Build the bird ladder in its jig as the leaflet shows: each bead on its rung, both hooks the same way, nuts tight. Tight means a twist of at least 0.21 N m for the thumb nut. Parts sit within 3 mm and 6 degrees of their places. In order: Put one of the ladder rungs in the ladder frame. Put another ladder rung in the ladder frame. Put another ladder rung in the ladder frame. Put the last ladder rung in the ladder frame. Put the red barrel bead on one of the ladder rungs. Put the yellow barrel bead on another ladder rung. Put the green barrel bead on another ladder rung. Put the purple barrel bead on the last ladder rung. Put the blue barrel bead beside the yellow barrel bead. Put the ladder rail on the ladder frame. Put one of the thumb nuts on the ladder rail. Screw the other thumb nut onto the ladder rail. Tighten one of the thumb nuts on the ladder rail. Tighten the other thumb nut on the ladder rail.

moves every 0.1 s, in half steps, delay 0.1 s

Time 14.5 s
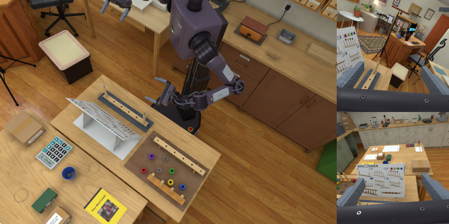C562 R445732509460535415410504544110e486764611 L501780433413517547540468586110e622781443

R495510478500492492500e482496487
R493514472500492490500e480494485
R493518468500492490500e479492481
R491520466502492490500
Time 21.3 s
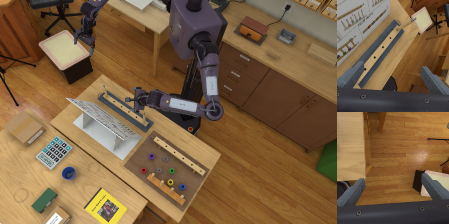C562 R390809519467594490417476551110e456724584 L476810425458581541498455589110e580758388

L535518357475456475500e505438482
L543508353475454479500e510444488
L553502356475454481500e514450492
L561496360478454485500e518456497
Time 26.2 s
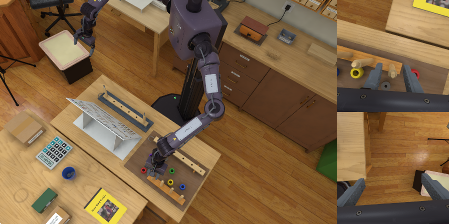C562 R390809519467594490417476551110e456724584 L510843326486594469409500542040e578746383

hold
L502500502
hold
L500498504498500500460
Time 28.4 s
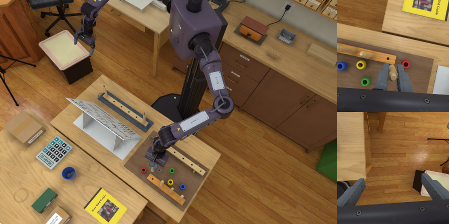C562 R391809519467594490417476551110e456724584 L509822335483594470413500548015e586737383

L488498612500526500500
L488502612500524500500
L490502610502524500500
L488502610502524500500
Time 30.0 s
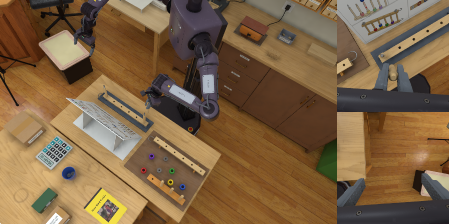C562 R390809520467594490417476551110e456724584 L496825431467594490470500595015e569751384

L442532504
L441534484
L449530478500498500500
L461524481
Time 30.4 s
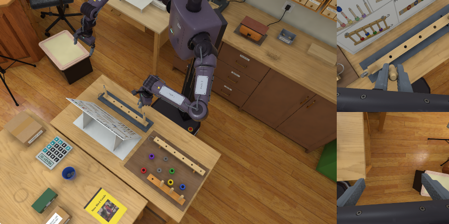C562 R390810520467594490417476551110e456724584 L484831430467594490472500596015e562756386

L470522487
L484522493
L494522496
L500514498
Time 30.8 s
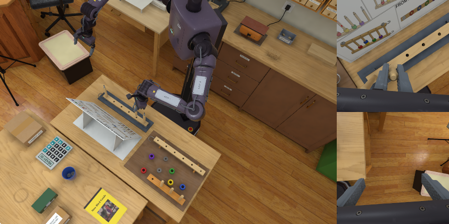C562 R390809520467594490417476551110e456724584 L478837428467594490471500596015e559758388

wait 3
L502498500
hold
L502498498
hold
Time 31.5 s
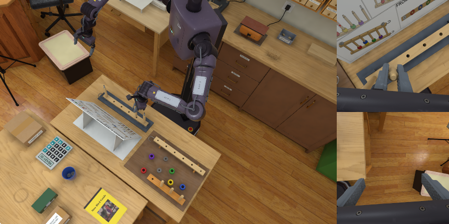C562 R390809520467594490417476551110e456724584 L478838428467594490471500596015e559759388

hold
hold
L504504500
L504510500
L506514502
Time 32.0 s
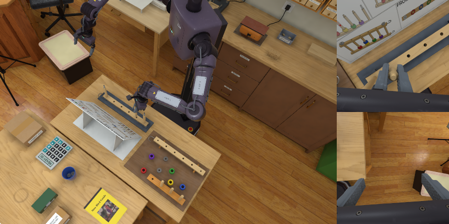C562 R390809520467594490417476551110e456724584 L478839427467594490471500596015e560759388

L506512502
L504512502
L504512500
L504512500
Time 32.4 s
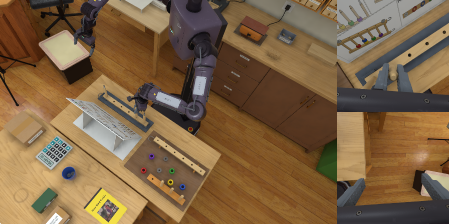C562 R390809520467594490417476551110e456724584 L479842427467594490471500596015e560760388

L502512500
L502512500
L502508500
L502504500
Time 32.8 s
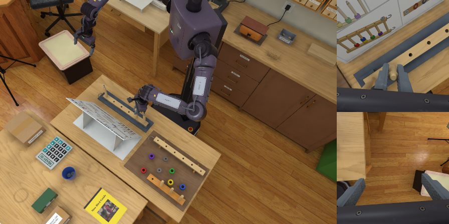C562 R390809520467594490417476551110e456724584 L479845427467594490471500596015e561761389

hold
hold
L502500502500500500512
hold
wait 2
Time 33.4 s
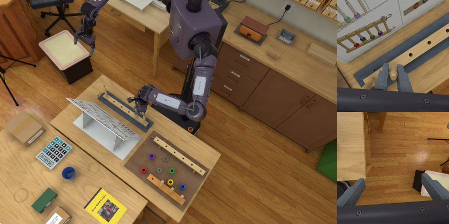C562 R390809520467594490417476551110e456724584 L479845427467594490471500596019e560761389

L502498500
hold
L502490500500500502513
L502474500
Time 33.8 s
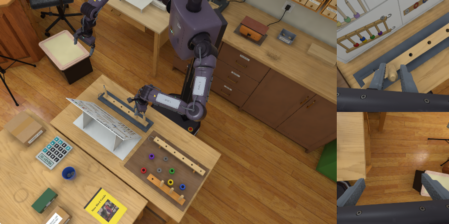C562 R390809520467594490417476551110e456724584 L479845427467594490471500596034e561761389

L502452500
L500428500
L506418490500496498500
L515420469500492498500
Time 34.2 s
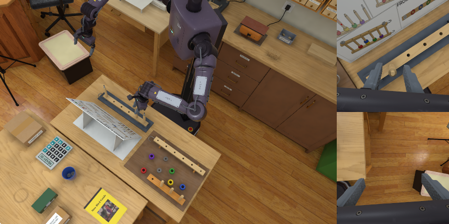C562 R390809519467594490417476551110e456724584 L479835427466594490471500596040e560758387

L524442441500486500500
L535474417500480500500
L541496403500476500500
L544500399500474500500
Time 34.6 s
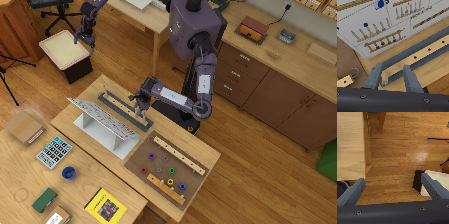C562 R390810520467594490417476551110e456724584 L483823415468594486461500592040e568750384

L542498399500474500500
L541500401500476500500
L539500403500476500500
L539500403500476500500
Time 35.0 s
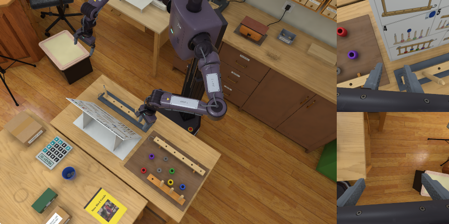C562 R391809519467594490417476551110e456724584 L493823390472594480442500582040e584740383

L541498401498476500500
L543498401498476500500
L543500403500476502500
L541500403500476502500
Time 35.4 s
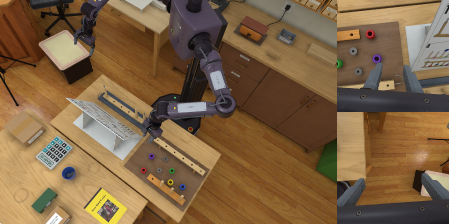C562 R391809519467594490417476551110e456724584 L502824368476594475428500570040e591734384

L541498403498476500500
L541498405498474500500
L541498403500474500500
L541498403500476500500
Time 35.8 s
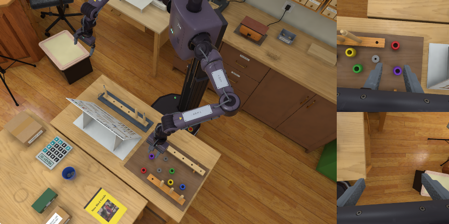C562 R391809519467594490417476551110e456724584 L510824349480594471418500557040e593733385

L541498405498476500500
L541498407498476500500
L537504417498478500500
L528512435498482500500
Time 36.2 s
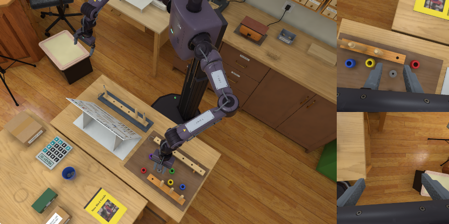C562 R391809519467594490417476551110e456724584 L520824325486594468408500539040e590736384

L520520457500488500500e472516495
L511526478
L504520494498498500500
L504510502
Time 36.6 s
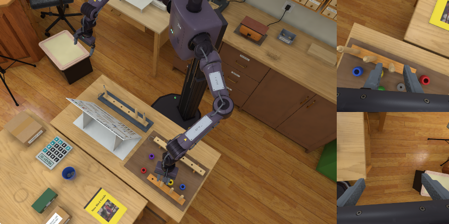C562 R391809519467594490417476551110e456724584 L523829316489594467405500532040e586738383

hold
hold
L502498504
L502502504
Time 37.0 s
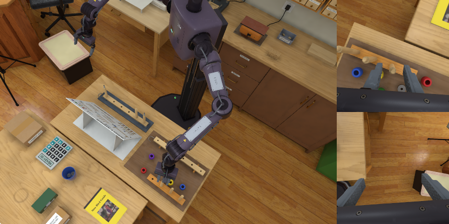C562 R391809519467594490417476551110e456724584 L523830316489594466405500531040e586738383

L502510504
L500522504
L500536504
L502544504
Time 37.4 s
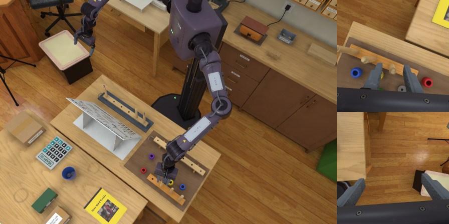C562 R391809519467594490417476551110e456724584 L523833316489594467405500531040e585739383

L502546504
L502538504
L502526504
L502512502
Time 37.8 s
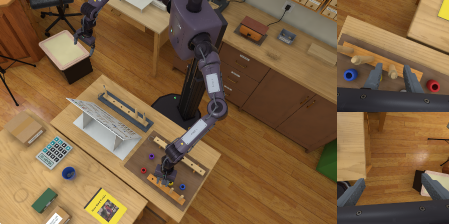C562 R391809519467594490417476551110e456724584 L523843316489594467405500531040e582744383

L502504504
hold
hold
L502496504500500500460
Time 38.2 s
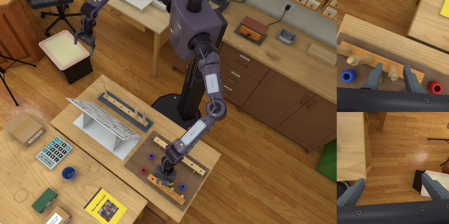C562 R391809519467594490417476551110e456724584 L523845316489594467405500531040e581745383

hold
hold
hold
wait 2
L502498502
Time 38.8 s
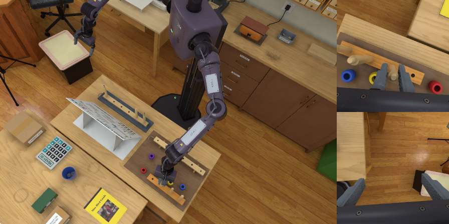C562 R391809519467594490417476551110e456724584 L523845316489594467405500531016e581745383

hold
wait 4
L502498506
hold
hold
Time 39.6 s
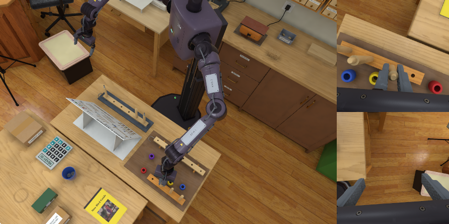C562 R391809519467594490417476551110e456724584 L523845316489594467405500531015e581744383

hold
L502484504
L500466504
L502440504
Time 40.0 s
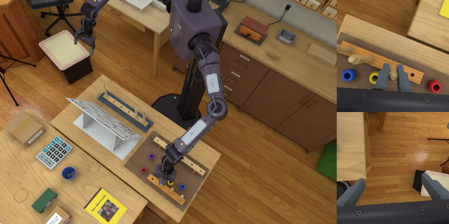C562 R390809519467594490417476551110e456724584 L523843316489594467405500531015e582744383

L502424510500502500500
L497424538500508500500
L490438568500514500500
L485464592500520500500
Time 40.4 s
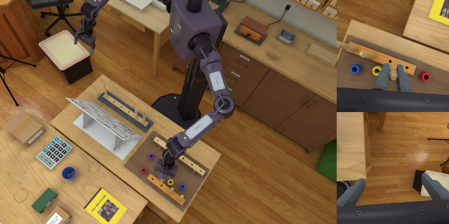C562 R391809519467594490417476551110e456724584 L522829322488594467406500535015e588737384

L482490607500524500500
L482500613500524500500
L482502611502524500500
L482502611502524500500
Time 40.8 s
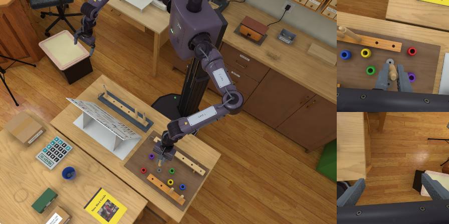C562 R391809519467594490417476551110e456724584 L518826345482593469414501551015e596730386

L482500613500524502500
L482500611500524500500
L482500613502524500500
L482500613500524500500
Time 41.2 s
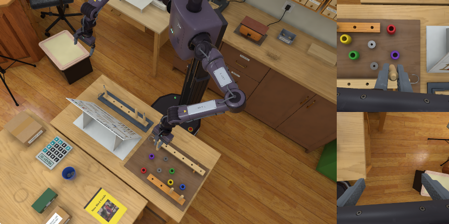C562 R391809519467594490417476551110e456724584 L514827372476594474426500568015e598728386

L482500611500524500500
L482500611500524500500
L482500611500524500500
L484502612502524500500
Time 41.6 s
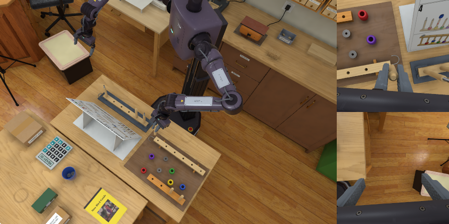C562 R390809519467594490417476551110e456724584 L510827393472593478438500579015e596731385

L482502611502524500500
L478502611500524500500e438558492
L472502609500524500500e422562495
L455500598500528500500
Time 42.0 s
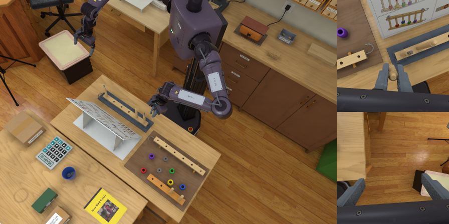C562 R391809519467594490417476551110e456724584 L505827418468593484454500589015e586741384

L439502592500530500500
L425504579500530500500
L416506565500530500500
L413514541500522500500
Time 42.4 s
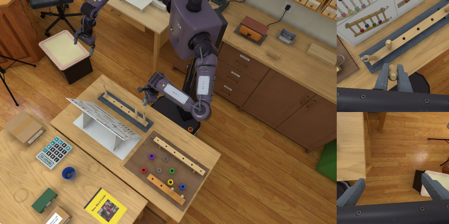C562 R390809519467594490417476551110e456724584 L490828437466594491475500597015e566755386

L417522519500512500500
L428524500
L442524486
L457522484
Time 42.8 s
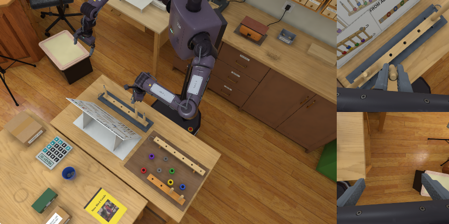C562 R390810520467594490417476551110e456724584 L471834439466594494483500599015e549762392

L468520489
L480522493
L492522496
L500514498500498502500
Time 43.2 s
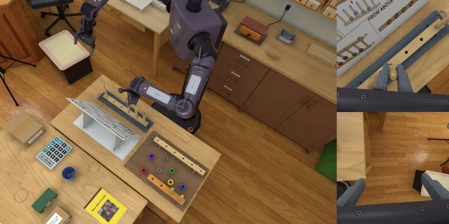C562 R390809520467594490417476551110e456724584 L466839438466594494483500599015e547763394

hold
hold
L502498500
hold
hold
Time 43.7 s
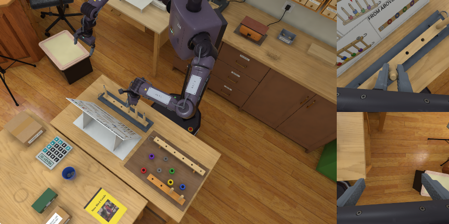C562 R390809520467594490417476551110e456724584 L466840437465593494482500598015e548764394

L502498498
hold
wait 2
L502502500
L502506498
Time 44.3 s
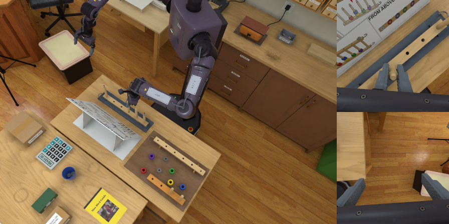C562 R390809520467594490417476551110e456724584 L466840437465593494482500598015e548764394

L504510500
L504512500
L502512500
L502512500
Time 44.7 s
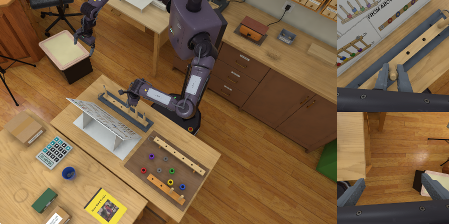C562 R390809520467594490417476551110e456724584 L466843437465594494482500598015e548765394

L502512500
L502510500
hold
hold
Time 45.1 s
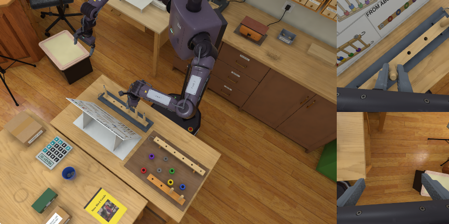C562 R390809520467594490417476551110e456724584 L465845437465593494482500598015e549765394

hold
hold
L502500500500500500512
hold
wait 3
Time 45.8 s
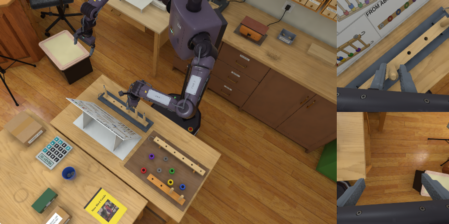C562 R390809520467594490417476551110e456724584 L465845437465594494482500598027e549766394

hold
L504490500500500500513
L504474500
L502450500
L502424500
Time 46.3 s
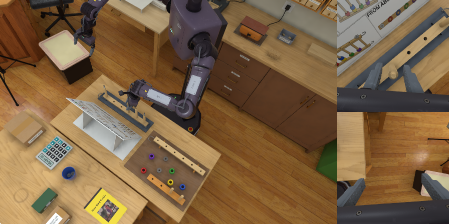C562 R390809520467594490417476551110e456724584 L466843437465594494482500598040e548765394

L508414488500498500500
L519422465500492500500e505454476
L534446439500484500500e527446469
L547476418500478500500e555458470
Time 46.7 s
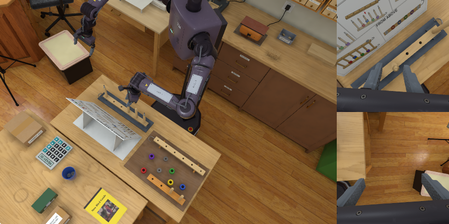C562 R390810520467594490417476551110e456724584 L467826433465593493480500598040e549758390

L553494406500476500500e571468474
L555500402500474500500
L555500402500474500500
L553500404500476500500
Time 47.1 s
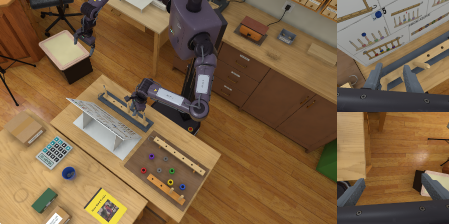C562 R391809519467594490417476551110e456724584 L478823414467593487462500593040e564749384

L553500406500476500500
L553498406500474500500
L555500404500474500500
L553500406500476500500
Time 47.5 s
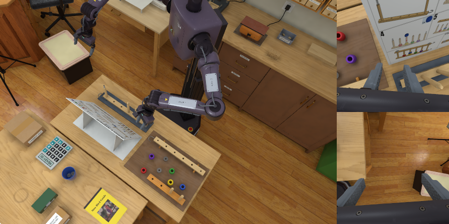C562 R390809519467594490417476551110e456724584 L490823392470593481445500584040e580741383

L553500406498476500500
L553498406498476500500
L555498406500474500500
L553498406500474500500
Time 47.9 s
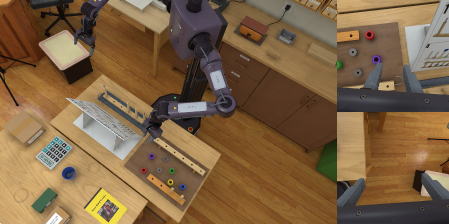C562 R391809519467594490417476551110e456724584 L501824371474593475431500572040e590735384

L553498406500476500500
L555498406498476500500
L555498408498474500500
L555498408500474500500
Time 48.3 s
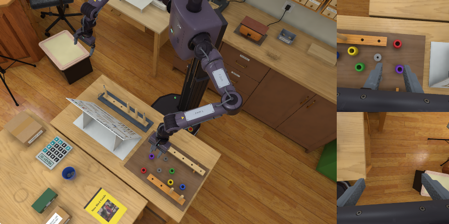C562 R391809519467594490417476551110e456724584 L514824347480593470417500555040e596730385

L555498406500474500500
L553500408498476500500
L553500410498476500500
L553498410498476500500
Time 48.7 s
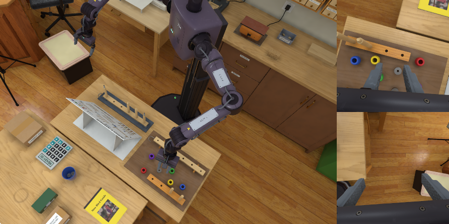C562 R391809519467594490417476551110e456724584 L525824328486593467409500540040e595730385

L549502420498478500500
L540510435498482500500
L528520457500488500500
L515526478500492500500
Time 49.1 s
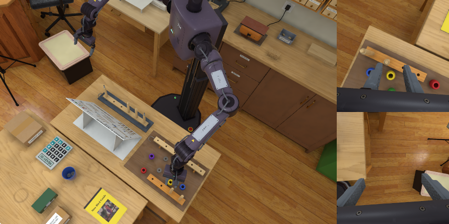C562 R391809519467594490417476551110e456724584 L536826309492593465403500524040e589736384

L506522494
hold
L502500504
L504498504498500500500
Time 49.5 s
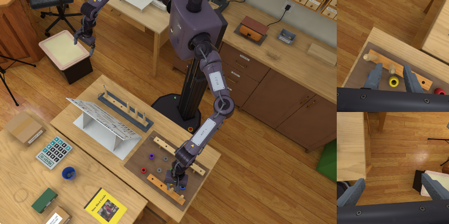C562 R390809519467594490417476551110e456724584 L537830306492593465402500521040e588737384

hold
hold
L500506504
L500514504
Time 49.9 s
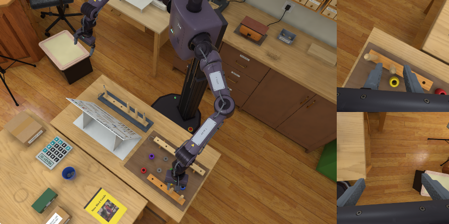C562 R391809519467594490417476551110e456724584 L537831306493593464402500521040e588738384

L500528504
L502540502
L502546502
L502544504
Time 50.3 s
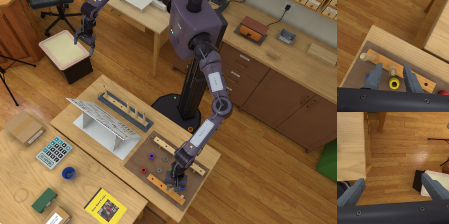C562 R391809519467594490417476551110e456724584 L537838306492593465402500521040e585742384

L502532504
L502520504
L502508504
hold
